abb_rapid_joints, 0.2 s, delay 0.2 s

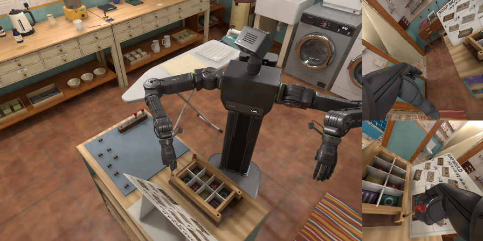R joints 75 65 -76 108 79 -54 6, 537 -236 989, 3 -1 -100, 80 60 2, 13, tips 12 26 104, 20 51 105, 6 53 104, -9 36 47, -18 35 43. L joints 148 90 -124 130 81 -80 40, 418 343 1117, 0 0 -100, -100 0 0, 81, tips 13 10 103, 18 -89 104, 3 -90 105, -11 -90 102, -24 -88 86. Torso joints 726. Base. Camera 1139 77 1936, -66 -29 -70, -38 93 -2
T_ROB_R: MoveAbsJ [75.5,64.8,-76.0,107.6,79.2,-54.4,6.0], vmax, fine, tool0;
T_ROB_R: g_MoveTo 13.3;
T_ROB_R: Set_thumb [12.0,26.3,103.7];
T_ROB_R: Set_index [20.2,51.2,105.0];
T_ROB_R: Set_middle [5.8,53.2,104.3];
T_ROB_R: Set_ring [-8.9,36.3,47.2];
T_ROB_R: Set_little [-18.5,35.1,42.7];
T_ROB_L: MoveAbsJ [148.0,90.2,-124.3,129.6,81.3,-79.8,40.3], vmax, fine, tool0;
T_ROB_L: g_MoveTo 80.6;
T_ROB_L: Set_thumb [12.7,10.3,103.3];
T_ROB_L: Set_index [17.7,-89.0,104.3];
T_ROB_L: Set_middle [3.3,-89.5,105.2];
T_ROB_L: Set_ring [-10.5,-90.1,102.1];
T_ROB_L: Set_little [-23.6,-87.9,85.7];
Set_torso [726.1];
Set_base [0.0,0.0,0.0];

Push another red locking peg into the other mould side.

T_ROB_R: MoveAbsJ [75.0,64.8,-76.2,107.4,78.8,-53.8,6.0], vmax, fine, tool0;
T_ROB_R: g_MoveTo 0.2;
T_ROB_R: Set_thumb [14.1,35.3,101.7];
T_ROB_R: Set_index [19.6,48.5,104.3];
T_ROB_R: Set_middle [5.6,48.1,102.3];
T_ROB_R: Set_ring [-9.1,36.5,47.1];
T_ROB_R: Set_little [-18.2,35.1,42.6];
T_ROB_L: MoveAbsJ [148.0,90.1,-124.4,129.6,81.3,-79.8,40.3], vmax, fine, tool0;
